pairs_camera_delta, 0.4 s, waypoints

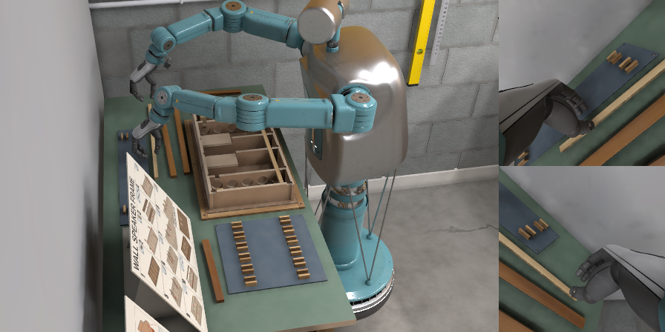R -368 -249 2182, 14 77 62, -98 21 -5, 22, tips 15 29 124, 21 65 125, 4 65 125. L -319 -46 1969, 14 77 62, 97 -22 5, 23, tips 15 -28 125, 21 -65 125, 4 -66 125. Base. Camera 1197, 1 -79 -61

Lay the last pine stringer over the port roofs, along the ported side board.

R: position x=-7 y=+21 z=+23 rotation rx=+0.1 ry=-0.5 rz=-0.1 grip=+1 thumb thumb_x=+0 thumb_y=+0 thumb_z=+0 index index_x=+0 index_y=-1 index_z=+0 middle middle_x=+0 middle_y=+0 middle_z=+0 | L: rotation rx=-0.1 ry=+0.0 rz=+0.1 thumb thumb_x=+0 thumb_y=+0 thumb_z=+0 index index_x=+0 index_y=+0 index_z=+0 middle middle_x=+0 middle_y=+0 middle_z=+0 | base forward=+0 left=+0 turn_left=+0.0
